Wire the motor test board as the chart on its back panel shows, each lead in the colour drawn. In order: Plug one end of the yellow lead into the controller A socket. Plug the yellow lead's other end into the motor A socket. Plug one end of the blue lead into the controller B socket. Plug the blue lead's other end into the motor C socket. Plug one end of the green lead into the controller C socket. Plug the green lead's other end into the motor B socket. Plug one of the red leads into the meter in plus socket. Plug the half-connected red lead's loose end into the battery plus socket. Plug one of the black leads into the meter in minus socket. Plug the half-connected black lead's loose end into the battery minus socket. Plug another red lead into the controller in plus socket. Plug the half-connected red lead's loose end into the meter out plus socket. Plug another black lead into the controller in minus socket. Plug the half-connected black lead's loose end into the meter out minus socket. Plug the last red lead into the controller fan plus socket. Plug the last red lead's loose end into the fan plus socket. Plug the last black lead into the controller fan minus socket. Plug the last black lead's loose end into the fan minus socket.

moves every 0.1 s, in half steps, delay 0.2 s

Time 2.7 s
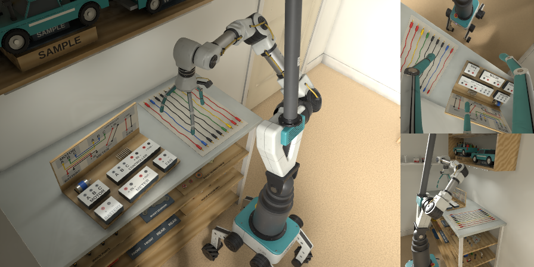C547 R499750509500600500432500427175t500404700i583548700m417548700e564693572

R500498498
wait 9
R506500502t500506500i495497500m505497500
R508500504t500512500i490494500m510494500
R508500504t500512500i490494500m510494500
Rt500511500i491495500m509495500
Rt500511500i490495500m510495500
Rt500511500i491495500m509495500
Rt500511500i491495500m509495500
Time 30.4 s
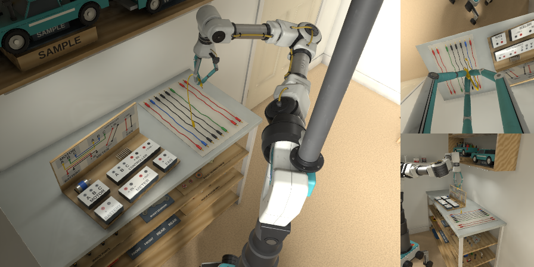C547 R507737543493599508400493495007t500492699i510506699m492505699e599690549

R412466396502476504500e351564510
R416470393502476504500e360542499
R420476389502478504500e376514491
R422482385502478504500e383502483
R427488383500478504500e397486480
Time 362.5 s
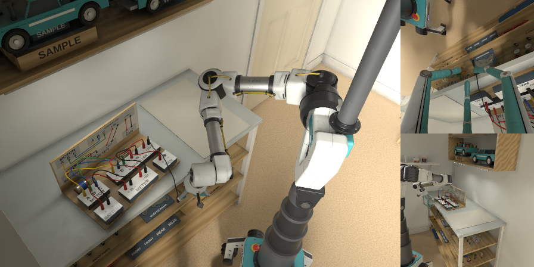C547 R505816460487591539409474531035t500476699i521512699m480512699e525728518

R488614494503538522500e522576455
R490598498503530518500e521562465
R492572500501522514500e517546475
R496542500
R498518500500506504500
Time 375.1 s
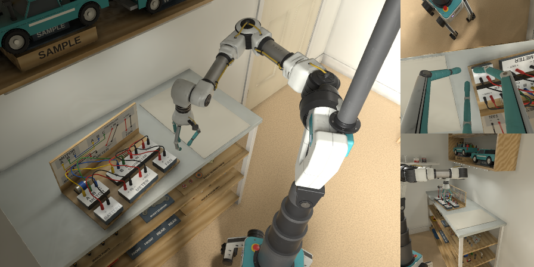C547 R499787507500600499400500495036t500475699i521512699m478512699e561696572

R524408493502542498500e520458509
R520424495500534500500e520462507
R516444497500524500500
R510468496500514498500
hold
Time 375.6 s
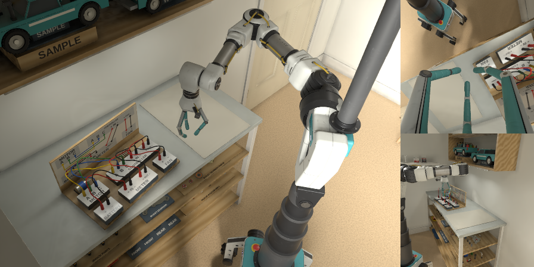C547 R504770506499600500403499522036t500475699i521512699m479512699e565687574

hold
R500498498500500500500
R502498498
hold
hold
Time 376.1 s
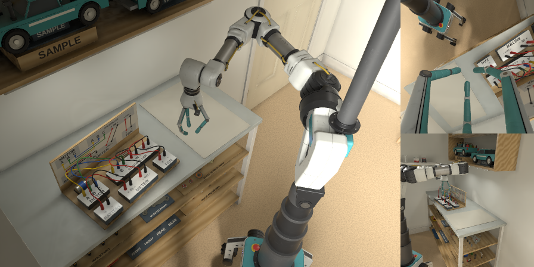C547 R504768506500600500403500525036t500475699i521512699m479512699e565686574

hold
hold
hold
hold
hold
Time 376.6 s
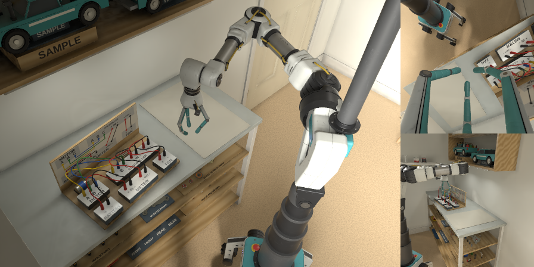C547 R504768506500600500403500525036t500475699i521512699m479512699e565686574

hold
hold
hold
hold
hold
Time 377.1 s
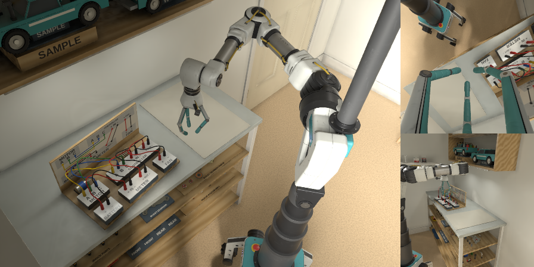C547 R504768506500600500403500525036t500475699i521512699m479512699e565686574

done
